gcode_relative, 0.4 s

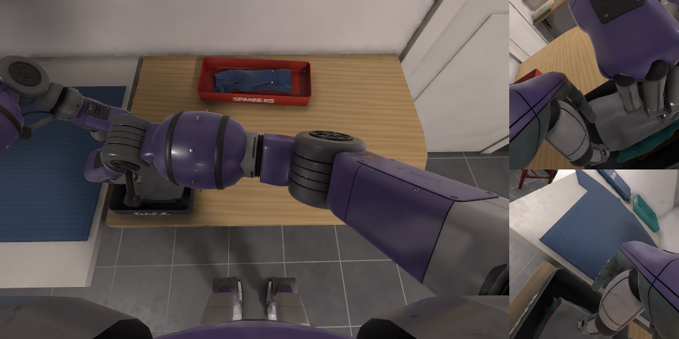R 294 293 115, 14 0 -99, 3 100 0, 25, tips 15 19 125, 15 74 125, 7 44 74, -10 40 66. L 378 299 116, -5 0 -100, -3 100 0, 21, tips 15 -22 124, 15 -72 125, 6 -44 74, -10 -41 66. Base. Head 0 66. Camera 89 0 639, 41 0 -91, 0 -100 0

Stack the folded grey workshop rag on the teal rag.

T1 G91 G1 X0.8 Y-57.8 Z25.1 A0.1 B2.9 C-7.3 S25.5
T2 G91 G1 X13.9 Y-24.8 Z30.6 A0.0 B2.8 C6.0 S22.1
